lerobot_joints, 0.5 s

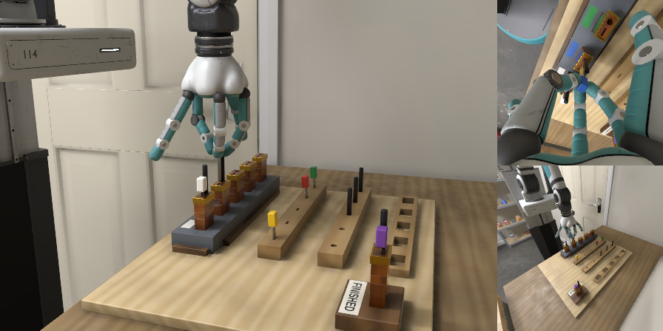R joints -11 23 133 7 25 21, 423 82 158, -2 5 -100, 96 -28 -4, 8, tips 0 -11 146, 90 -29 145, 8 11 147, -6 9 146, -100 -32 140. Torso joints 809. Base. Camera 853 -639 343, -44 86 -25, 89 46 -1
{"j1.pos": -10.7, "j2.pos": 23.4, "j3.pos": 132.8, "j4.pos": 6.8, "j5.pos": 24.7, "j6.pos": 20.7, "grip.pos": 5, "thumb_x.pos": 0.0, "thumb_y.pos": -11.0, "thumb_z.pos": 146.3, "index_x.pos": 89.9, "index_y.pos": -29.1, "index_z.pos": 144.6, "middle_x.pos": 8.2, "middle_y.pos": 10.9, "middle_z.pos": 146.5, "ring_x.pos": -6.4, "ring_y.pos": 8.7, "ring_z.pos": 146.3, "little_x.pos": -99.6, "little_y.pos": -32.1, "little_z.pos": 140.3, "t1.pos": 808.6, "forward.pos": 0.0, "left.pos": 0.0, "turn_left.pos": 0.0}

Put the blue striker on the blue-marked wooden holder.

{"j1.pos": -10.8, "j2.pos": 24.5, "j3.pos": 133.1, "j4.pos": 6.4, "j5.pos": 23.0, "j6.pos": 22.3, "grip.pos": 0, "thumb_x.pos": 0.0, "thumb_y.pos": -3.6, "thumb_z.pos": 141.8, "index_x.pos": 90.9, "index_y.pos": -29.5, "index_z.pos": 144.4, "middle_x.pos": 3.1, "middle_y.pos": 3.9, "middle_z.pos": 142.2, "ring_x.pos": -1.6, "ring_y.pos": 4.5, "ring_z.pos": 143.2, "little_x.pos": -99.6, "little_y.pos": -32.0, "little_z.pos": 140.5, "t1.pos": 808.6, "forward.pos": 0.0, "left.pos": 0.0, "turn_left.pos": 0.0}
